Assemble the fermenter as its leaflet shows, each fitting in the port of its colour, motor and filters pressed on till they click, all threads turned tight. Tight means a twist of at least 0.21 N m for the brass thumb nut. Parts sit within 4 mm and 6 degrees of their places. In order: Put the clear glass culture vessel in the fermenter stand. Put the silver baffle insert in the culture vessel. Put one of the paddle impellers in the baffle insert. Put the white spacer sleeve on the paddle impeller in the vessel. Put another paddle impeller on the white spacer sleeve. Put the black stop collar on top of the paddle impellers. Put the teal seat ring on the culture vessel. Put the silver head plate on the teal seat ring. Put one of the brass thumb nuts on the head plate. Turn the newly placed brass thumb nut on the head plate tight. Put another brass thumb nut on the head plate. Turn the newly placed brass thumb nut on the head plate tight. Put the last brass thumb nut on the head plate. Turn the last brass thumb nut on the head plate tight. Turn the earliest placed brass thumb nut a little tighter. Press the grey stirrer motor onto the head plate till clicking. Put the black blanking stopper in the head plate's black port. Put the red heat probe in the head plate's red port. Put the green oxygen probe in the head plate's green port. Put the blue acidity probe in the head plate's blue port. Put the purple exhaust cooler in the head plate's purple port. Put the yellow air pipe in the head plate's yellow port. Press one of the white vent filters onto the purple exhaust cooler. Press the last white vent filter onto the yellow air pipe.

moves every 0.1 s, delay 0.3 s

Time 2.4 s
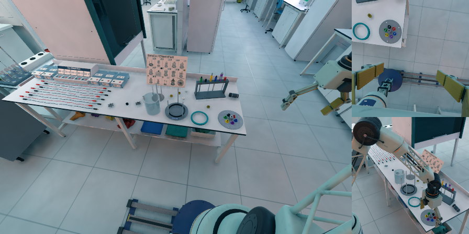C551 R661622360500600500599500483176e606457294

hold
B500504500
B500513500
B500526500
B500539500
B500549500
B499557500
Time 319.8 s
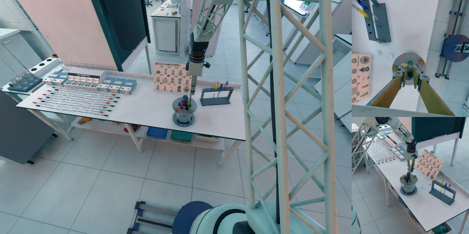C551 R531654437500600500486500401018e542488352

R500539500
R500539500
R500533500
R500527500
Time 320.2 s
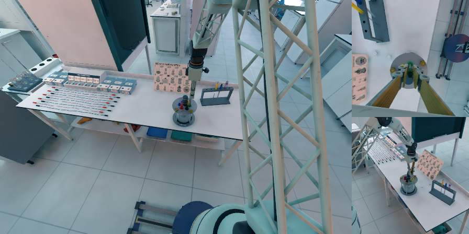C551 R531665437500600500486500401018e541493356

R500520499
R500514499
R500511499
R500509500
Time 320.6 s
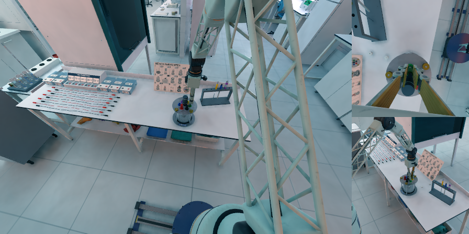C551 R531678437500600500486500401018e540501363

R500506500
hold
hold
R500500500500500500511
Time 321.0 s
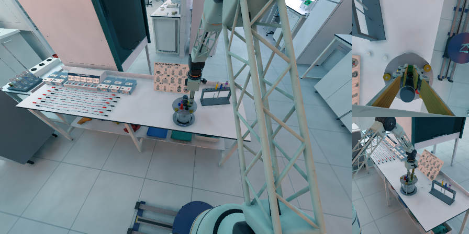C551 R531683437500600501486501401018e540504365

hold
hold
hold
hold
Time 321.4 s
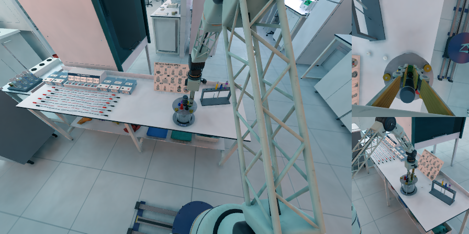C551 R531683437500600500486500401018e540505366

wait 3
R500494500
R500486500
R500473499
R500465500
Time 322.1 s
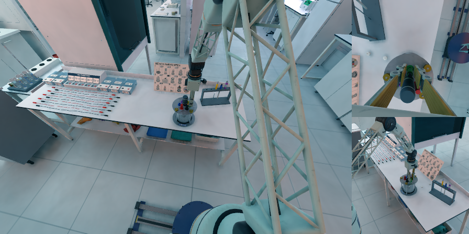C551 R531683437500600500486500401029e540505366

R502462502
R506465505
R518473515
R529481524499499500503
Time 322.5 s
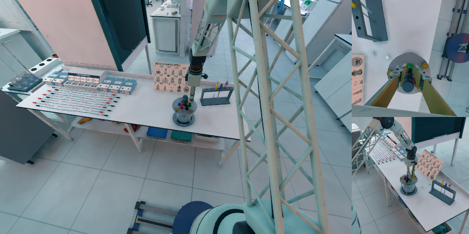C551 R531671437500600501486501401029e540499361

R538489532
R541495535499499500504
R542499535
R543502536
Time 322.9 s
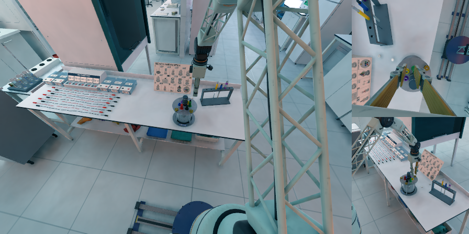C551 R539661444500600500487500401029e545494358

R543503535
R543503536502499499503
R543503536
R543503535
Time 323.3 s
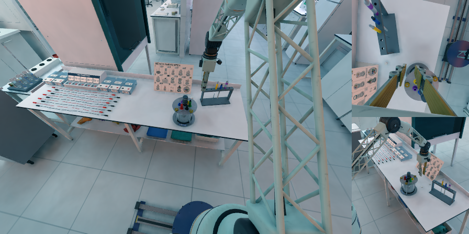C551 R557660459499600499488499401033e556503365

R542503536
R543503535502499499503
R543504535
R543505535
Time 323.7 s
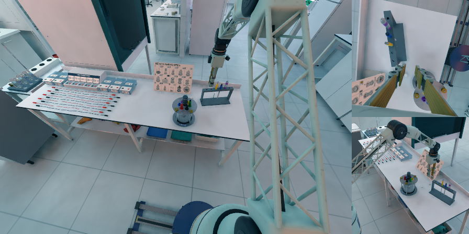C551 R574660473499600499488499401036e566514372

R542509536
R541514535502499499500
R534522529
R526527522
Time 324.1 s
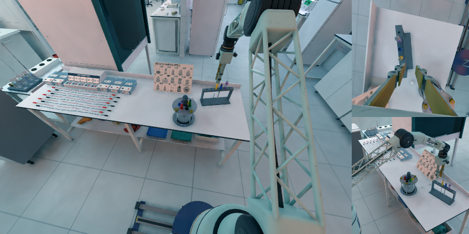C551 R591661488499600499489499401039e576529380

R514525513
R505519506
R500510501
hold
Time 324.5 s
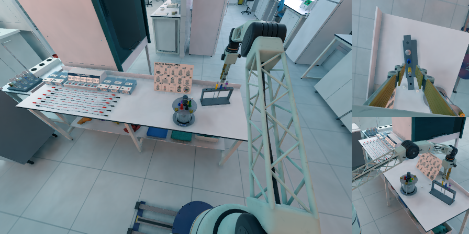C551 R604669499499600499490498400039e584551387

hold
R500500500
hold
hold
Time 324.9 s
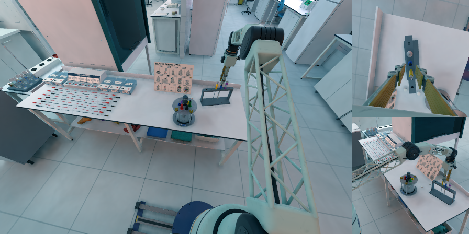C551 R605673499500600500490500400039e584555388

hold
R501501500
hold
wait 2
R500504500
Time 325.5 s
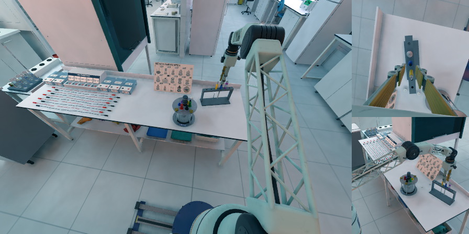C551 R605673499500600500490500400039e584554388

R500509500
R500518501
R500525501
R500530500
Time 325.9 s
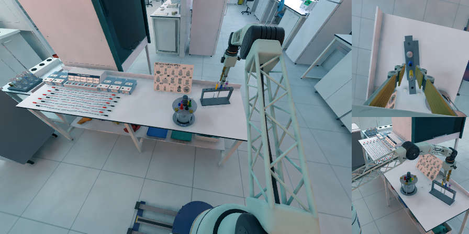C551 R605674499500600500490500400039e584554388

R500529500500499500500
R501521500
R501513500
R500506500
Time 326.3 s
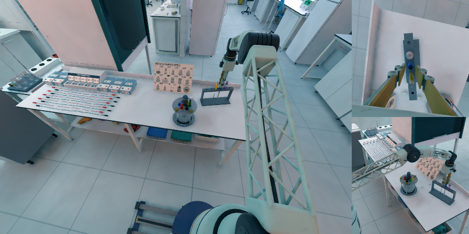C551 R605685499500600500490500400039e585560390

hold
hold
hold
hold
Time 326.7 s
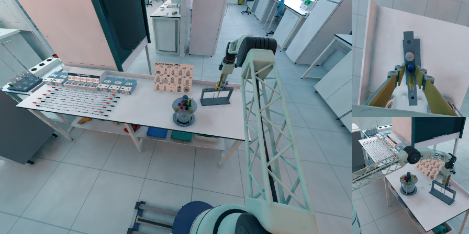C551 R605690500500600500491500400039e585564391

hold
R500500500500500500461
hold
hold
hold
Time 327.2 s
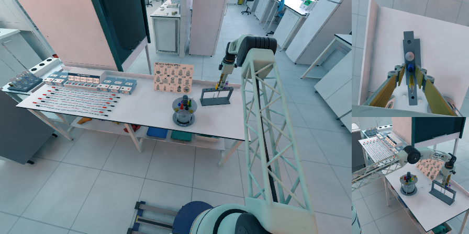C551 R605690500500600500491500400039e585564391

hold
hold
hold
hold
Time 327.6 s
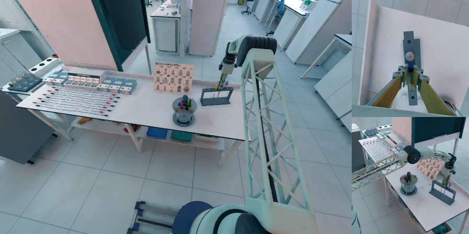C551 R605690500500600500491500400017e585564391

R500493500
R500485500
R500469500
R500458500
R500447500
R500443500
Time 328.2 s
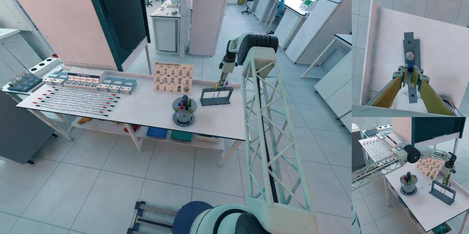C551 R605685500500600500491500400017e585562390

R500443500499500500500
R498445498
R491453489
R482461478499501500500
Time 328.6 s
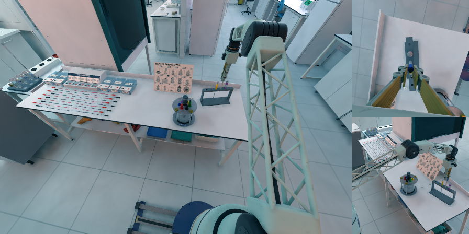C551 R605664500500600501491501400017e584551387

R472472469
R466479464
R462485461
R460486460
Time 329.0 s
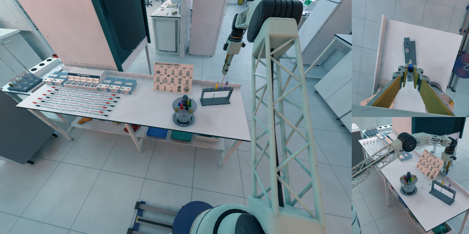C551 R600646494500600501490501400017e582535381

R457486462498501501500
R456487464
R455487466497501501500
R454487468
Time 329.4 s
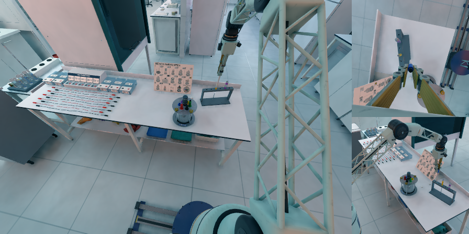C551 R584640477501600502490502401017e573511369

R452487470
R451487471
R450487474498501501500
R448488476
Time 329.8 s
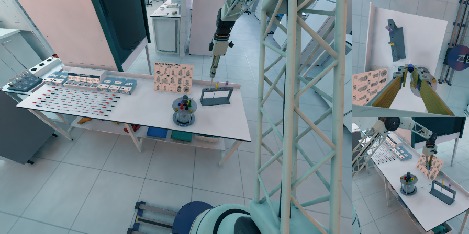C551 R566634463501600502489502401017e562495359

R447488478498501501500
R447488480
R446487482
R445488484
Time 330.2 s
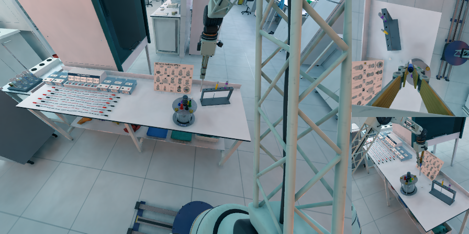C551 R545629452501600501488501401017e551486350

R445490486499501501500
R447494488
R456503492
R469514496
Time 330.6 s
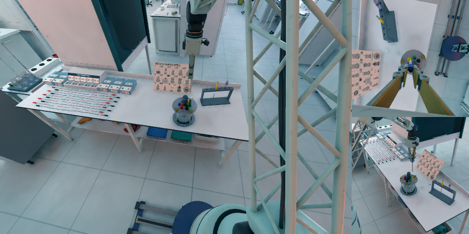C551 R522624444501600501487501401017e540480343

R484529499
R494542500
R499548501
R501547500
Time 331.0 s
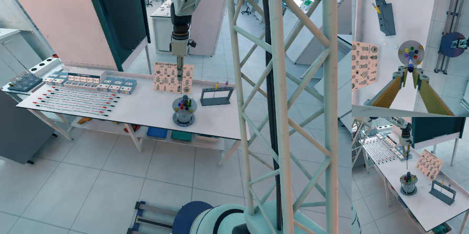C551 R506627440502600500486500401017e530480342

R501536500
R501524500
R500510499
hold
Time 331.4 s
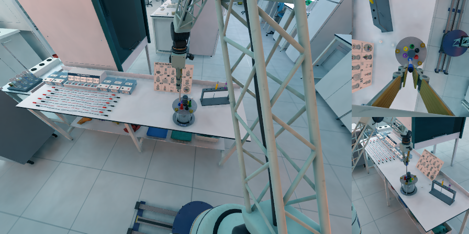C551 R506646440501600499486499401017e528488349

R500500500
hold
hold
R500502501499500500500
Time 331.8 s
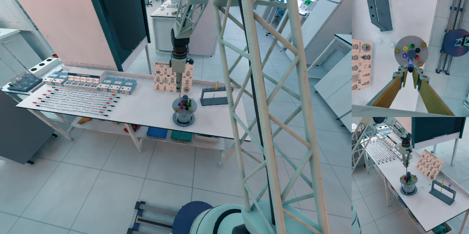C551 R506650440500600500486500401017e527491352

R500504501
R500506501
R500506500
R500505500
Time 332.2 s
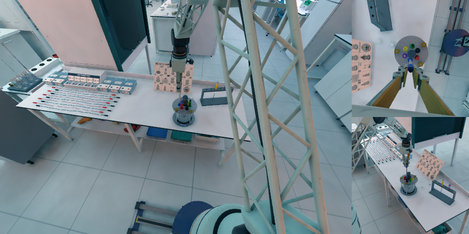C551 R506651441500600500486500401017e527491352

R500505500
R500503500
hold
hold
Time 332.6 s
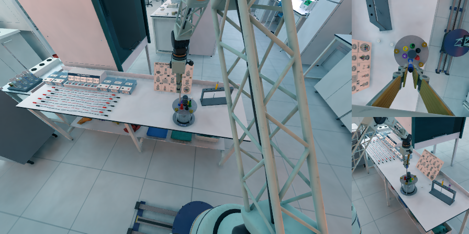C551 R506653441500600500486500401017e527493353

R500505500
R500513500
R500524500
R499533500
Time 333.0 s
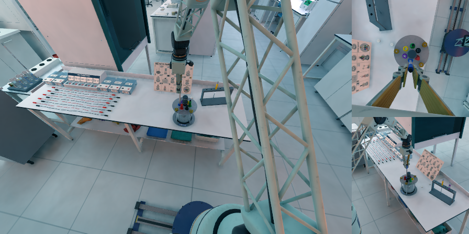C551 R506654441500600500486500401017e527493354

R500539500
R500539500
R500534499
R500527499
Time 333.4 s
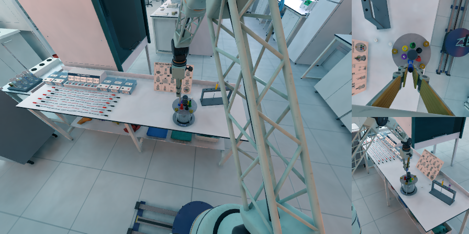C551 R506665441501600499486499401017e526498357

R500520500
R500514500
R500511500
R500510500
